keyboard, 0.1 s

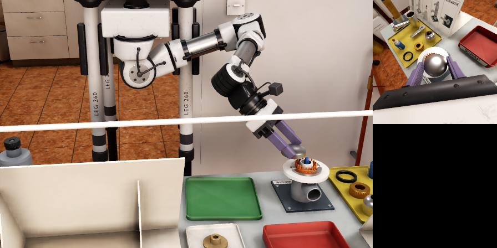R 257 519 1012, 69 65 -31, -42 1 -91, 57. Camera 663, 0 41 91, 100 0 0

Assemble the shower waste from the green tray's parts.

> d11 f1 s1 e1 x10
